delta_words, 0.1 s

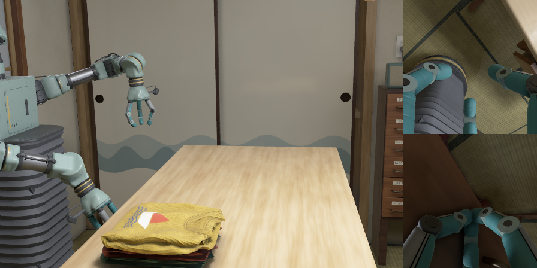R -265 568 1343, 54 83 -11, -24 28 93, 0, tips 0 -4 145, 5 5 147, -5 5 146. L -253 341 1943, 8 100 -2, 93 -9 -35, 52, tips 0 34 146, 29 -17 147, -30 -17 147. Base. Camera 1290, -1 20 98, 100 3 0

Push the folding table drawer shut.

R right 4 tipaway 0 open 31t500521485i470481474m526482477 L right 0 open 1t500500500i500500500m500499500 B500500500
